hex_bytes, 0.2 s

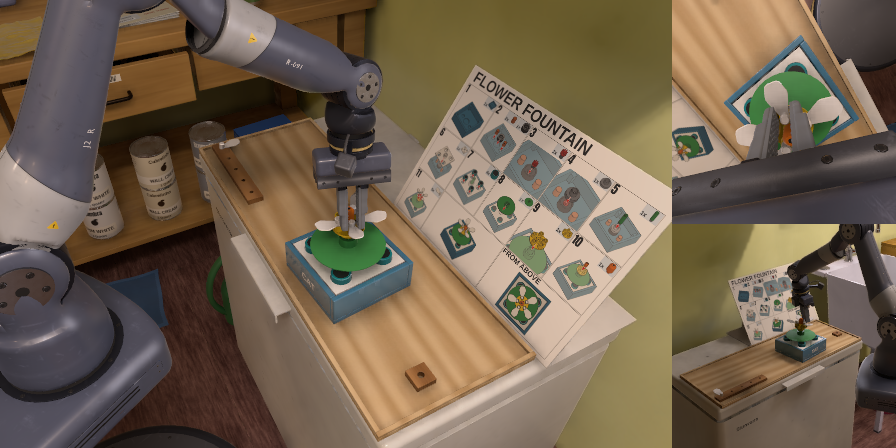R 27 587 664, 3 98 -18, -98 0 -18, 15. Base. Camera 746, 0 67 75, 100 0 0

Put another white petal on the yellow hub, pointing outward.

8098027E3800800800DC3800800800
